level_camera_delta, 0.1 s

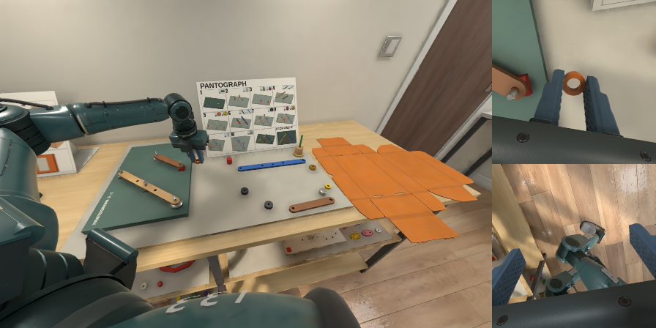R 482 316 -58, 0 100 0, 17 0 -99, 110. L -180 365 484, 4 98 17, 99 -1 -15, 22. Base. Camera 428, 0 63 78, 100 0 0

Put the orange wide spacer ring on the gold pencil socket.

R500500500 L452498526500489501491 B500500500
